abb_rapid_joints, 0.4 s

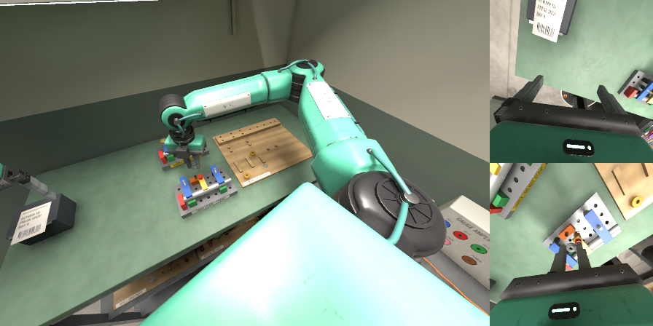R joints 96 41 -97 113 -88 85 -65, 523 -154 999, 0 0 -100, -68 -73 0, 21. L joints 98 48 -86 105 -82 98 -123, 566 238 1093, 0 0 -100, 0 -100 0, 110. Torso joints 648. Base. Head -40 48. Camera 116 -50 1437, 51 -43 -75, -64 -77 0
T_ROB_R: MoveAbsJ [95.9,41.2,-97.0,113.2,-87.5,85.3,-65.5], vmax, fine, tool0;
T_ROB_R: g_MoveTo 20.6;
T_ROB_L: MoveAbsJ [98.1,48.4,-86.2,105.0,-82.3,98.0,-122.6], vmax, fine, tool0;
T_ROB_L: g_MoveTo 110.0;
Set_torso [648.1];
Set_base [0.0,0.0,0.0];
Set_head [-39.8,48.3];

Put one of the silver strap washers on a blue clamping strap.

T_ROB_R: MoveAbsJ [94.5,35.3,-95.9,112.2,-88.2,85.7,-89.8], vmax, fine, tool0;
T_ROB_R: g_MoveTo 0.4;
Set_base [0.0,0.1,0.0];
